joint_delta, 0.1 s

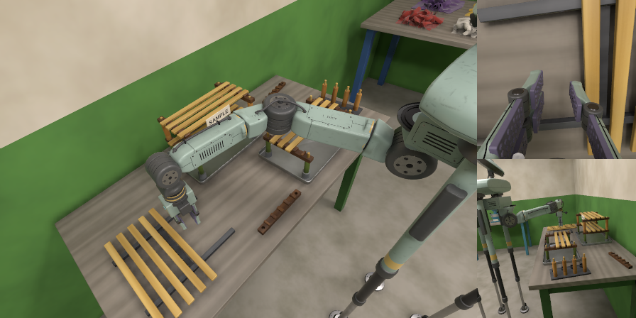R joints -23 97 -92 68 98 -92 -89, 566 530 846, -1 -1 -100, 0 100 -1, 30. Torso joints 616. Base. Camera 99 607 1552, 58 -36 -73, -61 -78 -10

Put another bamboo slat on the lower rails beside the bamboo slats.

R434489496403484506420500 B500500500
